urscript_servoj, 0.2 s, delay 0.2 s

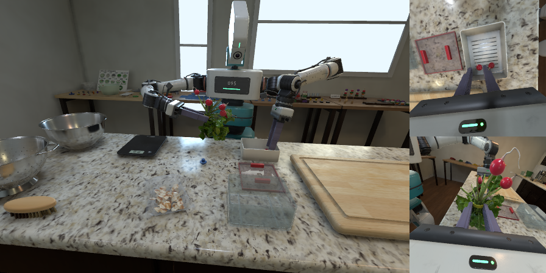R joints 83 48 -84 82 -22 66 -88, 495 -61 152, -14 95 -27, 98 17 7, 32. L joints 123 47 -123 101 110 -68 144, 503 227 61, 14 -14 -98, -98 -16 -12, 32. Torso joints 342. Base. Camera 1276 136 391, -90 -23 -38, -26 97 2
servoj([1.4438, 0.8334, -1.4725, 1.4271, -0.3825, 1.1458, -1.5302]) # right
rq_move(192) # right
servoj([2.1446, 0.8270, -2.1469, 1.7571, 1.9164, -1.1820, 2.5136]) # left
rq_move(191) # left
set_torso([0.342])
set_base([0.000, 0.000, 0.0000])

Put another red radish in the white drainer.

servoj([1.5528, 0.8215, -1.4974, 1.4617, -0.5428, 1.1511, -1.5776]) # right
rq_move(203) # right
servoj([2.2356, 0.6761, -2.0391, 1.5286, 2.2004, -1.3867, 2.5278]) # left
rq_move(176) # left
set_torso([0.341])
